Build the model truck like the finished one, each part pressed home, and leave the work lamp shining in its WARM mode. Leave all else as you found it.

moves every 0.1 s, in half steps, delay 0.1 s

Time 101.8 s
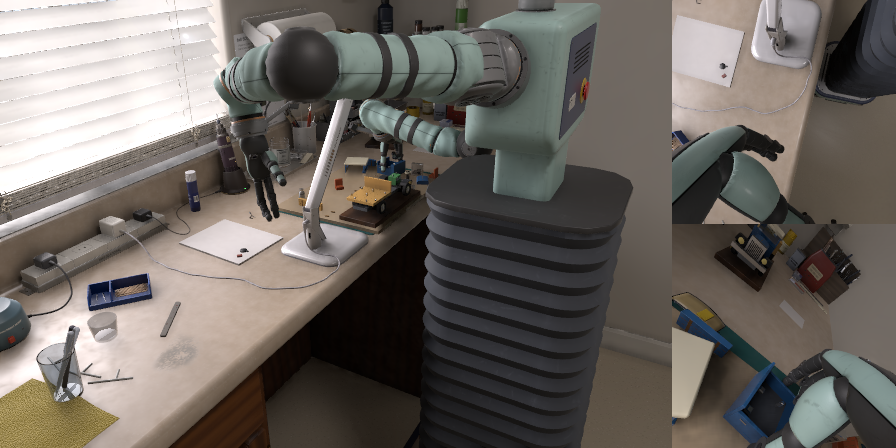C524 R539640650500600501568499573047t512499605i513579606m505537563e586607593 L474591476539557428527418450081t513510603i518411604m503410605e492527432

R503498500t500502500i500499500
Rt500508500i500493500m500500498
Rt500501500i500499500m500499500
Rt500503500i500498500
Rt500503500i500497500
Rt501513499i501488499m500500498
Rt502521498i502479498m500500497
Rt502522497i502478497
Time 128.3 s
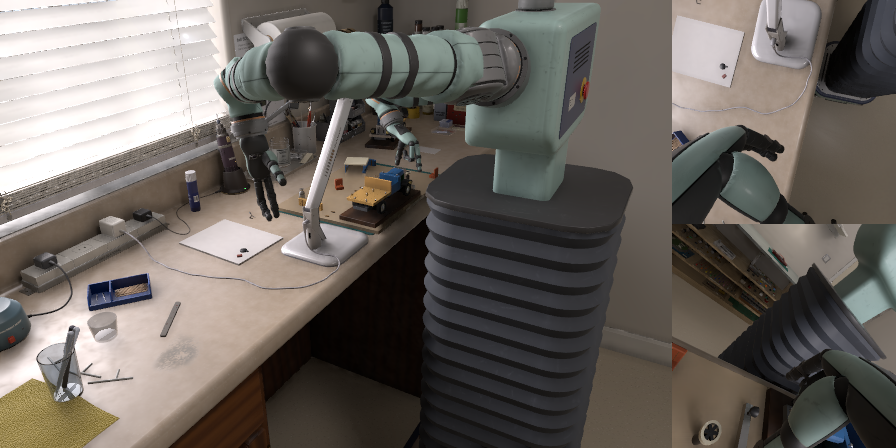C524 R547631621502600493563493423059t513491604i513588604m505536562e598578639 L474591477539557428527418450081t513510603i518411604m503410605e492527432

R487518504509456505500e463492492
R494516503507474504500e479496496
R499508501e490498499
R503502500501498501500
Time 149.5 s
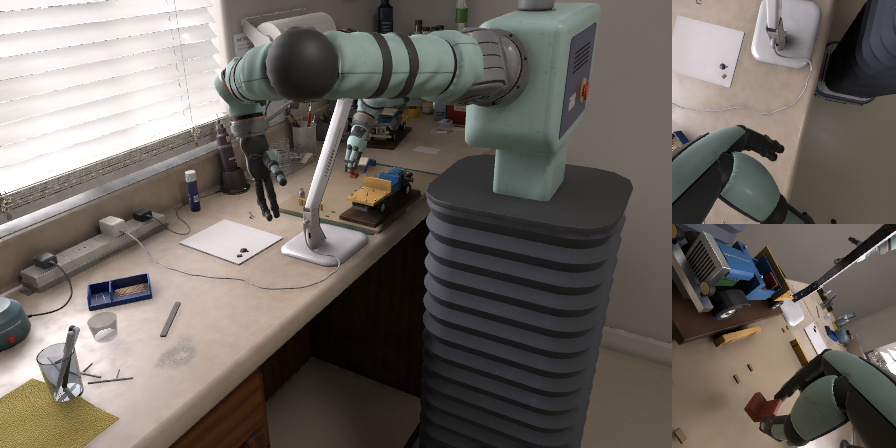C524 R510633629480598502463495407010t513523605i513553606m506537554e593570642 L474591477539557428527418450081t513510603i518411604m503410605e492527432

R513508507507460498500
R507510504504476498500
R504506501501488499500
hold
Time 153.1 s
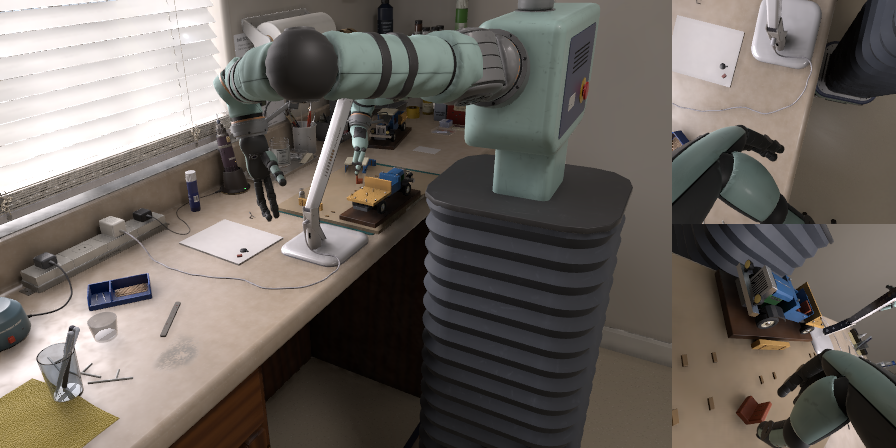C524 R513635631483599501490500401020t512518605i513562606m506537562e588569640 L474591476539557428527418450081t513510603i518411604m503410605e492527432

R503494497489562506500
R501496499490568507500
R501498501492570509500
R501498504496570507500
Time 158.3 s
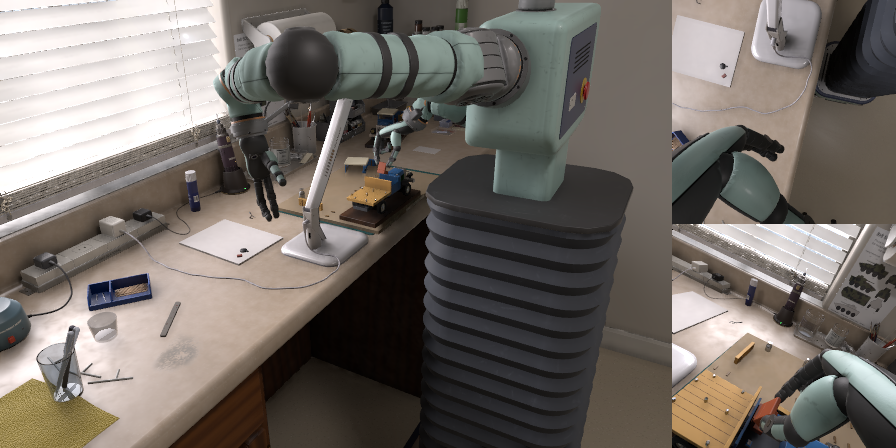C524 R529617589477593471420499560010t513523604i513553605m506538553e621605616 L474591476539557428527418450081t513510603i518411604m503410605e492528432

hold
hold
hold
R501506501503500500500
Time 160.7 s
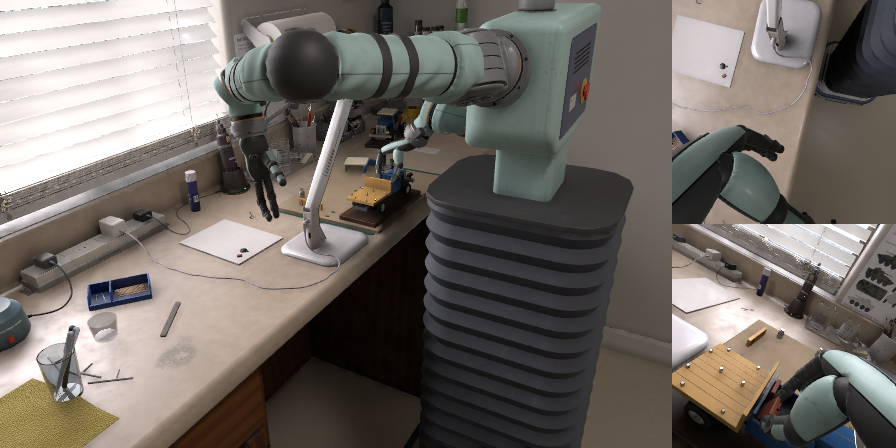C524 R530627587480594472418499557011t513523604i513554605m506538553e625606614 L474591476539557428527418450081t513510603i518411604m503410605e492528432

Rt500498500i500501500
Rt500498500i500502499
Rt500497500i500503500
Rt500497500i500504500
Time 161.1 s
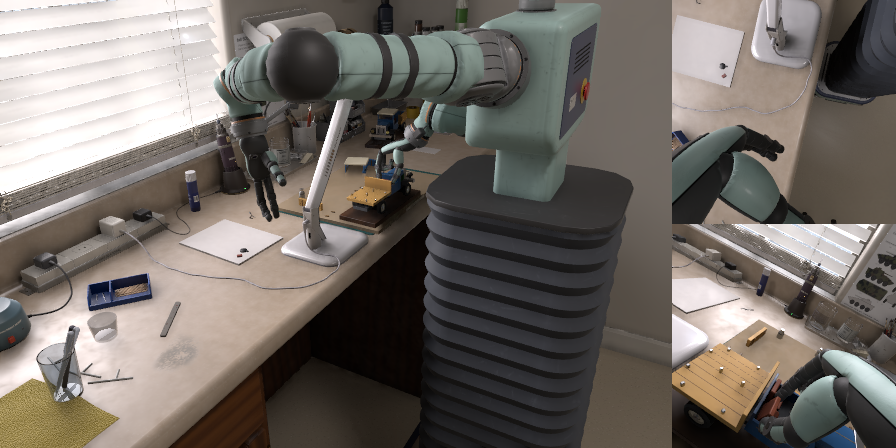C524 R530627587480594472418499557014t513521604i513556606m506538553e625606614 L474591476539557428527418450081t513510603i518411604m503410605e492528432

Rt500498500i500504500m500499504
Rm500500505
Rm499500505
R501490501m499500505
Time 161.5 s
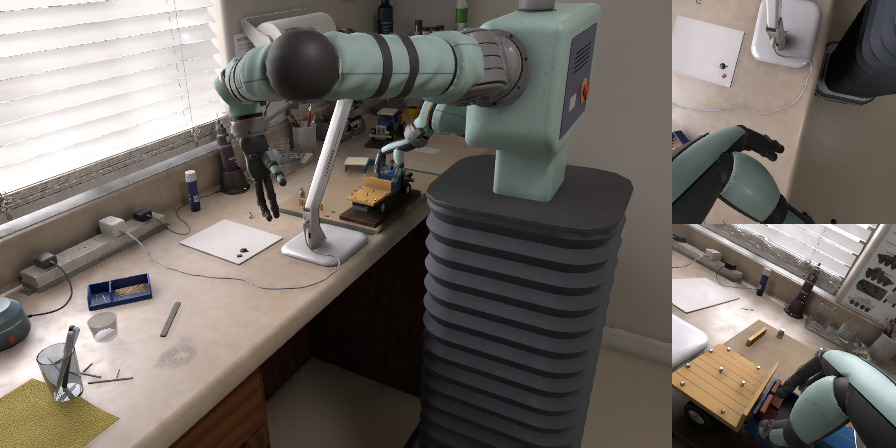C524 R530627587480594472418499557018t513519604i513560605m506537556e625606614 L474591476539557428527418450081t513510603i518411604m503410605e492528432

R501474501
R503464517501502499500m500500502
R502464544501504499500m500500501
R506470569506506494500m500500501
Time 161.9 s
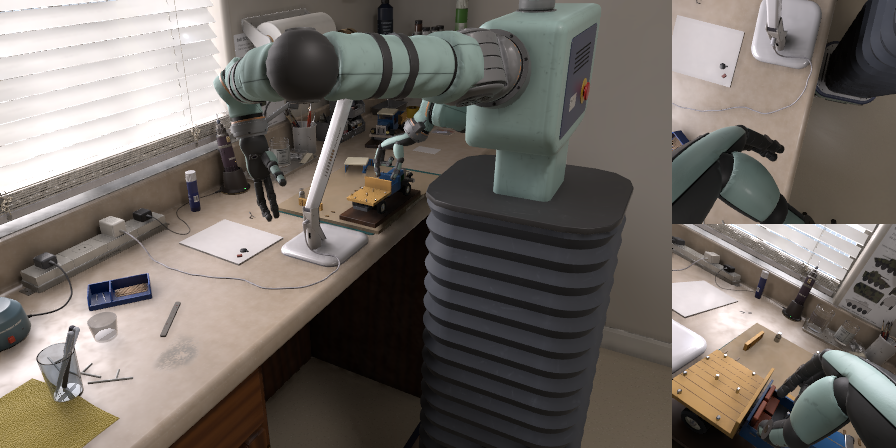C524 R530622590480594473419500558018t513519604i513561605m505537561e623604617 L474591476539557428527418450081t513510603i518411604m503410605e492528432

R514476586511508491500e507466545
R527490593517508488500m500500501e519462543
R540506588521506484500e532464536
R547524578521502484500
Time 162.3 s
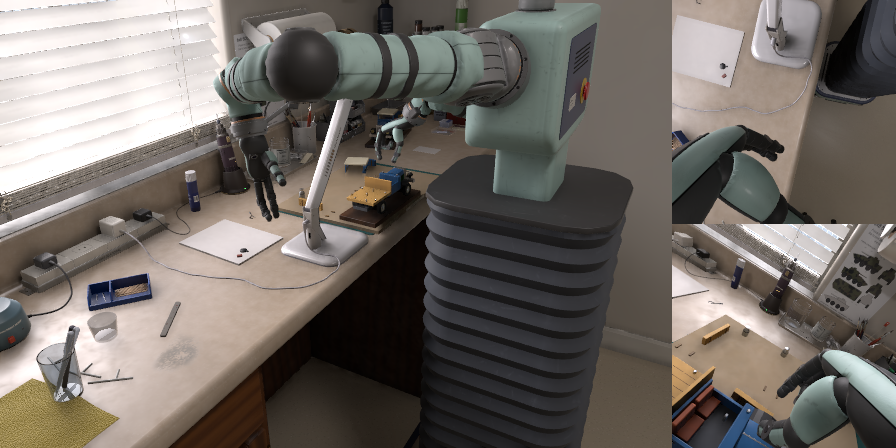C524 R533618607485597481421500562018t513519604i513561605m505537562e626598624 L474591476539557428527418450081t513510603i518411604m503410605e492528432

R550536573521498487500
R549544567518494487500
R545546563514492488500
R535542550510492493500
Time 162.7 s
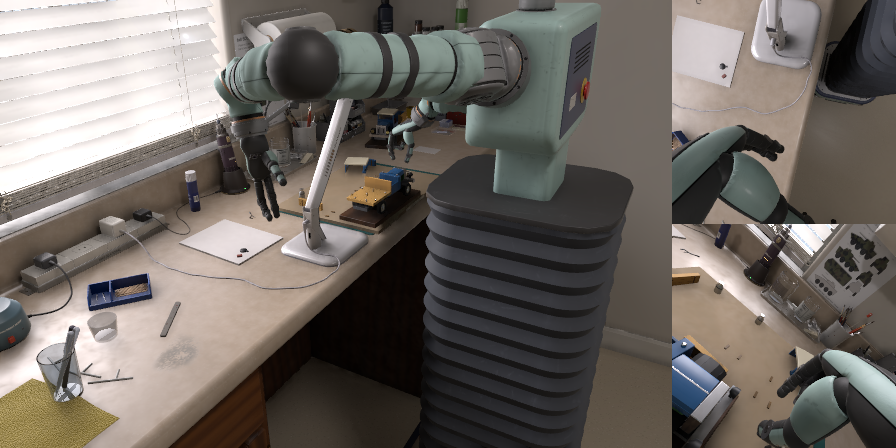C524 R543626624496600495420500561018t513519604i513561605m505537562e636591629 L475591476539557428527418450081t513510603i518411604m503410605e492527432

R520534531
R512522514501498499500
R506508503
hold
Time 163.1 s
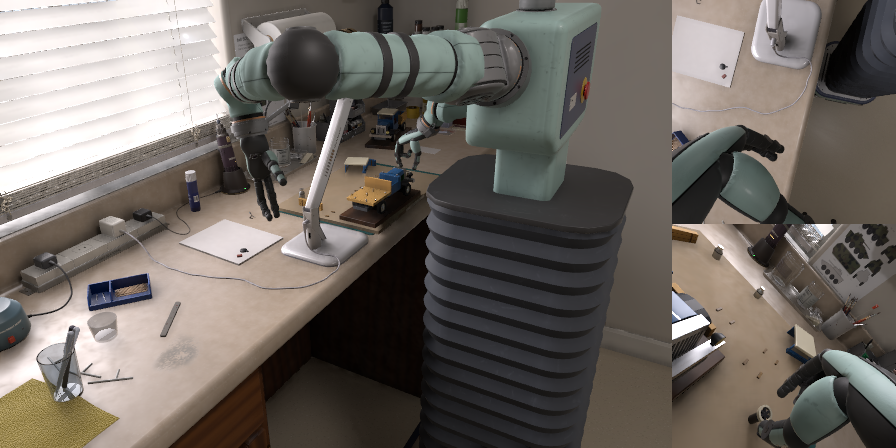C524 R549634632500600500418500557018t513519604i513561605m505537562e642588630 L474591477539557428527418450081t513510603i518411604m503410605e492528432

R501496499
hold
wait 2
R500496497
hold
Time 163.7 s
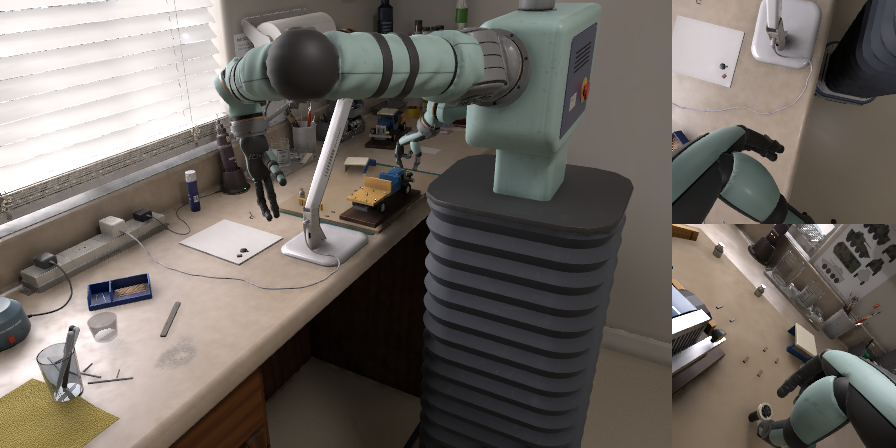C524 R549635632500600500418500557018t513519604i513561605m505537562e642588630 L474591477539557428527418450081t513510603i518411604m503410605e492528432

hold
hold
R503508500
R504516499
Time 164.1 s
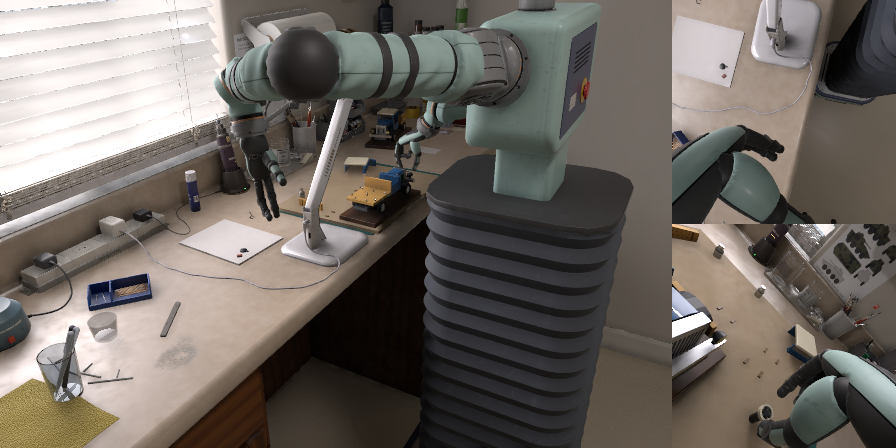C524 R548635632500600500418500557018t513519604i513561605m505537562e642588630 L474591476539557428527418450081t513510603i518411604m503410605e492527432

R504514499
R503510500
hold
hold
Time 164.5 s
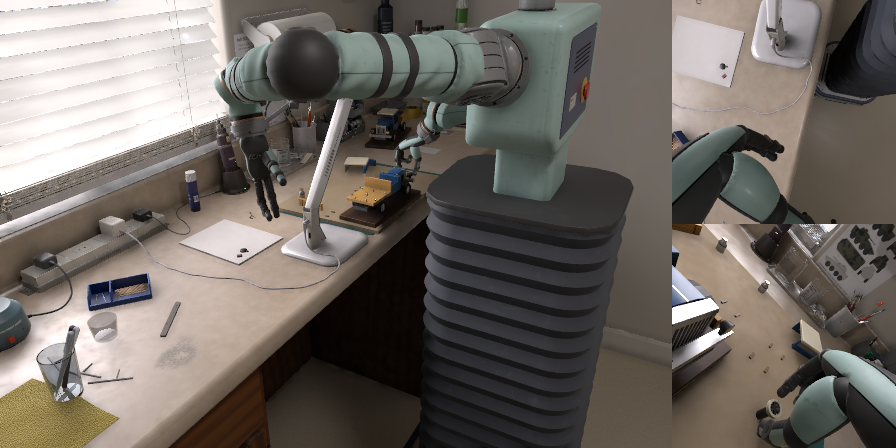C524 R549638632500600500418500557018t513519604i513561605m505537562e642589629 L474591477539557428527418450081t513510603i518411604m503410605e492528432

Rt500503500i500497500
Rt500508500i500491500
Rt500502500i500498500
Rt501507499i501493499m500500499
Rt500503500i500495500m500500501
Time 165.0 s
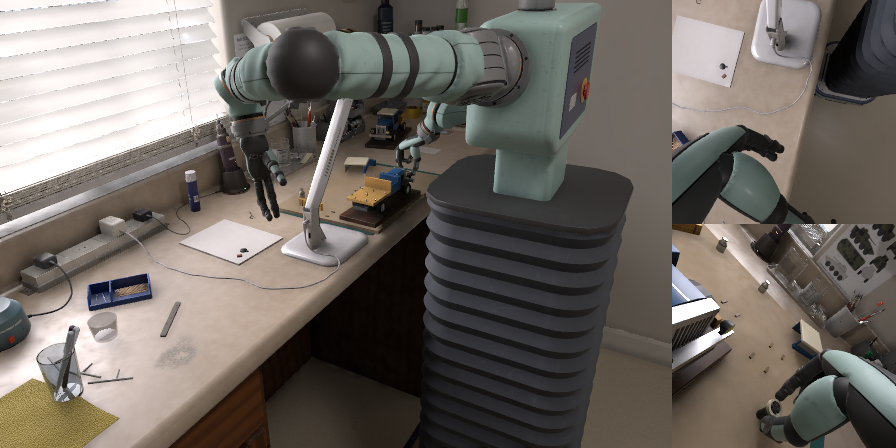C524 R549638632500600500418500557011t513523605i513555606m505537562e642589629 L475591476539557428527418450081t513510603i518411604m503410605e492527432

Rt500504500
Rt500499500i499500500
Rt500504499i500496498m500500499
R503494500t500507498i501493497m500500497
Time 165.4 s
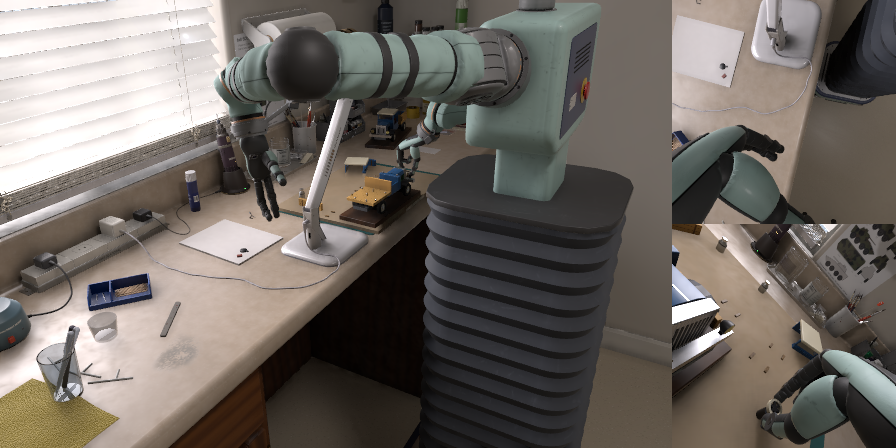C524 R549638632500600500418500557008t513525605i513553606m505537563e642589629 L474591477539557428527418450081t513510603i518411604m503410605e492528432

R503480500
R501464499t501508498i501494499m500500497
R491444486501496499500m500500497
R477430467500494497500i501494498e464490523
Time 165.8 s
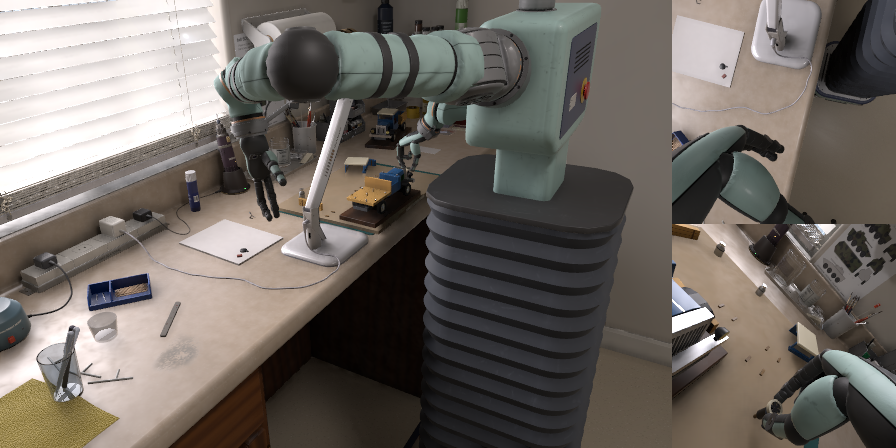C524 R549634632500600500418500557006t512526604i513551605m505537560e642588630 L474591477539557428527418450081t513510603i518411604m503410605e492528432

R465430444500494497500t501508498i501492498m500500497
R455434426500494500500
R450442416501496501500
R452450412501498504500m500500498
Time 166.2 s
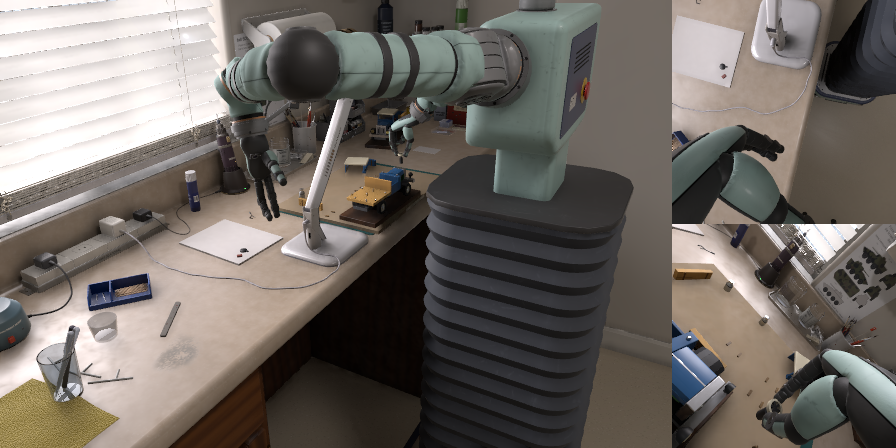C524 R541620620501600500416501553006t512526604i513551605m505537556e630589633 L475591477539557428527418450081t513510603i518411604m503410605e492528432

R456462410500502503500
R462478416500506500500
R472506434499506499500m500500498
R482532455499506499500
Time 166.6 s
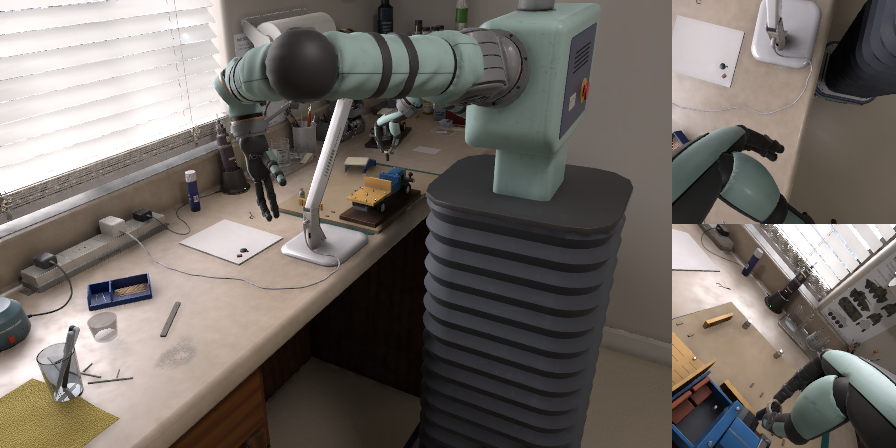C524 R531612601500600501416499555006t512526604i513551605m505537555e609599624 L474591476539557428527418450081t513510603i518411604m503410605e492527432

R495542479
R503538497
R506522503
R504506501
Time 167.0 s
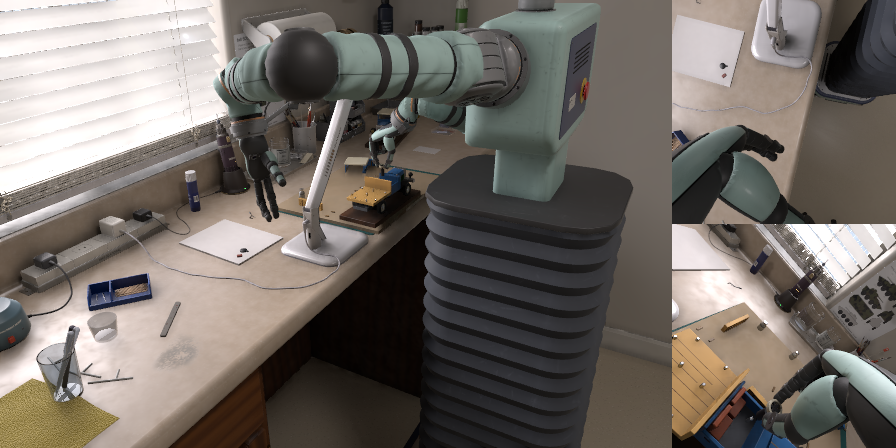C524 R528620595501600501418500557006t512526604i513551605m505537553e607602619 L474591476539557428527418450081t513510603i518411604m503410605e492527432

hold
hold
R501504501499502504500
R501508501499502507500
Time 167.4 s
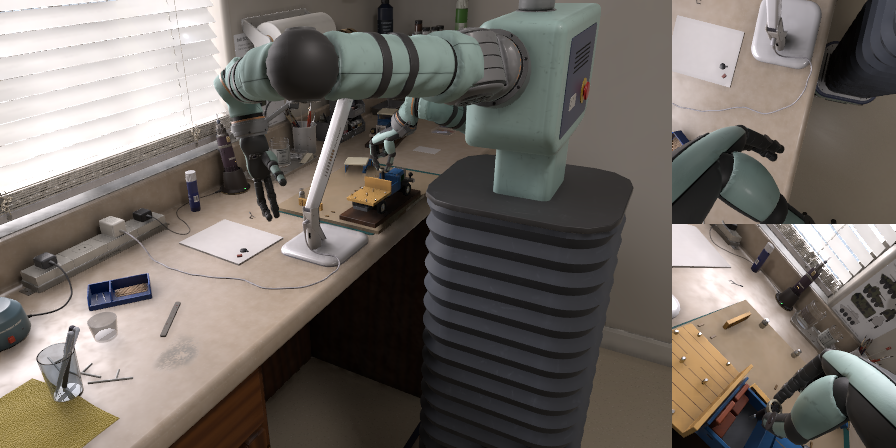C524 R528621595501600500418500557006t512526604i513551605m505537553e607602619 L474591476539557428527418450081t513510603i518411604m503410605e492527432

R501508501e506492511
R503508503
R503508503
R503508500
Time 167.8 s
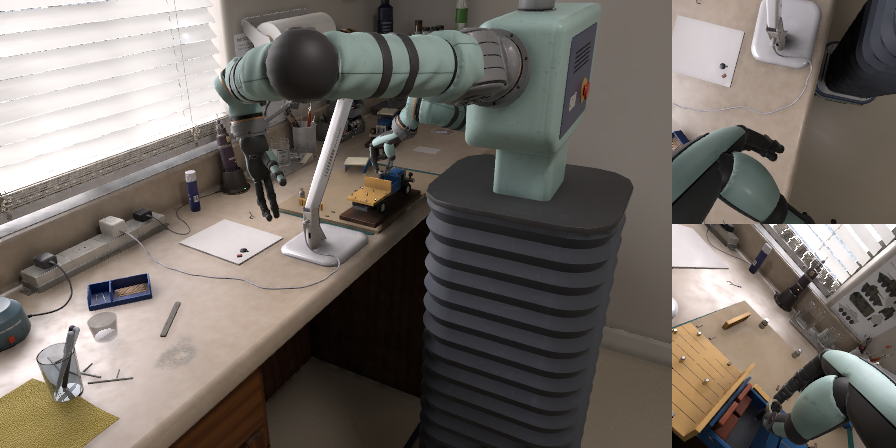C524 R528624595498600500418498558006t512526604i513551605m505537553e609601621 L474591476539557428527418450081t513510603i518411604m503410605e492527432

R503508500
R503508500
R503506500
R503506500
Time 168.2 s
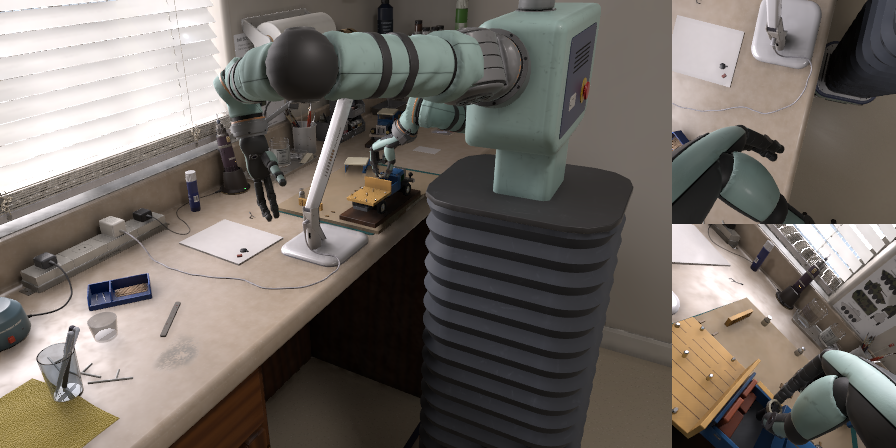C524 R528626595498600500418498558006t512526604i513551605m505537553e610601621 L474591476539557428527418450081t513510603i518411604m503410605e492527432

hold
hold
Rt501506498i501494498
Rt500502500i500498500
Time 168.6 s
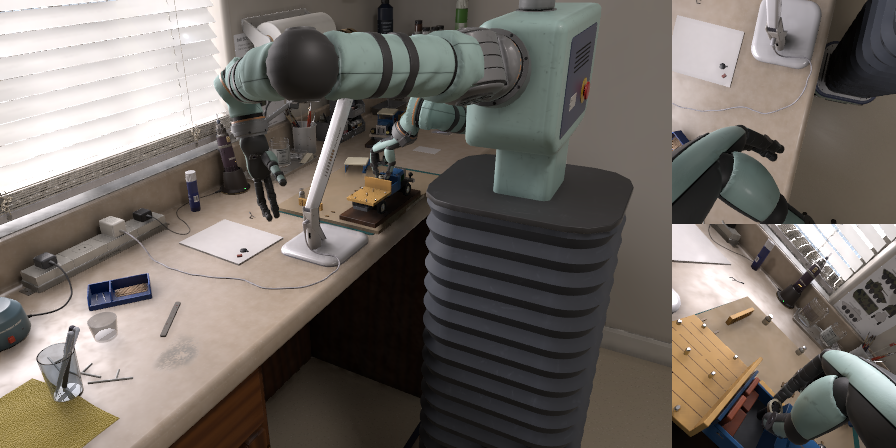C524 R528627595498600500418498558006t512526604i513551606m505537553e610601621 L474591476539557428527418450081t513510603i518411604m503410605e492527432

Rt500499500i500501500
Rt500499500i500501500
Rt500498500i500502500
Rt500498500i500503500
Rt500496500i499504500
Rt501498500i500504500m500500502
Rm500500504
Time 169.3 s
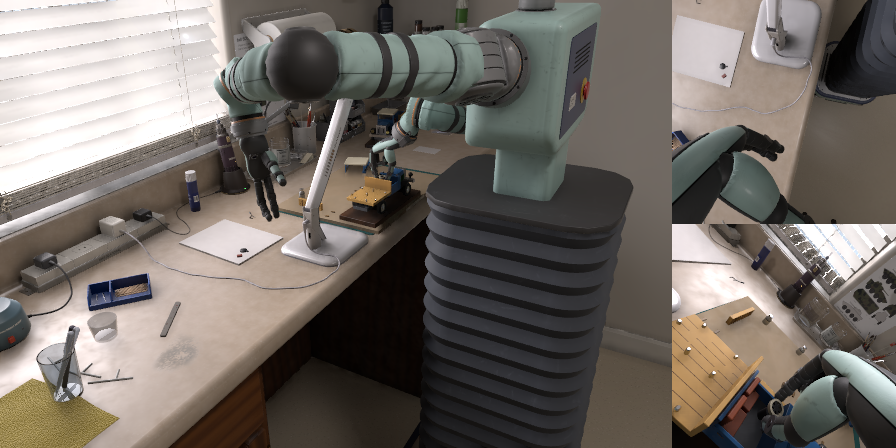C524 R528627595498600500418498558012t512522604i513555606m505537553e610601621 L474591476539557428527418450081t513510603i518411604m503410605e492527432

Ri500501500m500498505
R503494500m500499506
R503478500
R501462501499502501500t500498500i500502500m500501503
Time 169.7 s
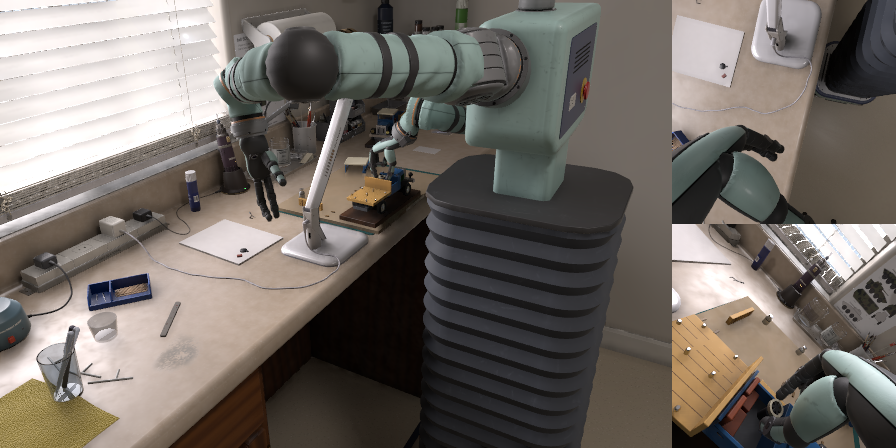C524 R528626595498600500418498558013t513522604i513557606m505536559e609601621 L474591476539557428527418450081t513510603i518411604m503410605e492527432

R498460520499506504500t500492500i500507500m500500502
R492468543500512508500t500487500i500513500m500500502
R490488571500524511500t500483500i500516500e512484522
R489508592504536513500t500483500i500516500e516486521
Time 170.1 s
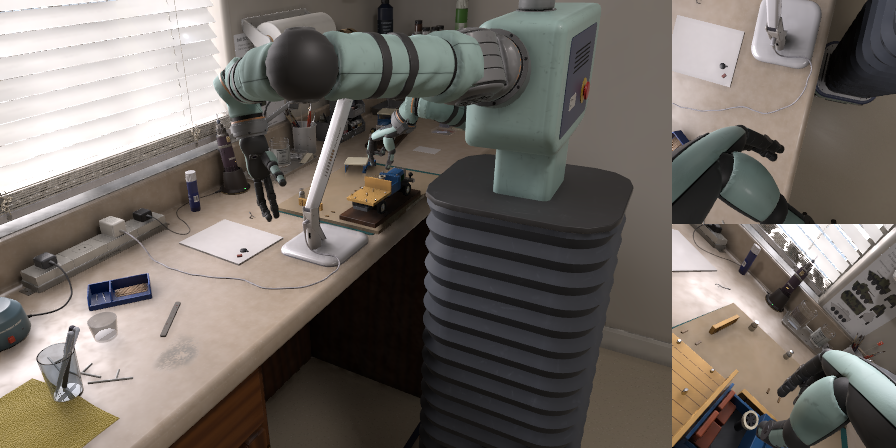C524 R527620600494600499421496562023t513515604i513564606m505536562e609600622 L474591476539557428527418450081t513510603i518411604m503410605e492527432

R489520601506544511500
R489524603507550510500i500505499
R488524602507554504500
R485524602507558498500e459508482
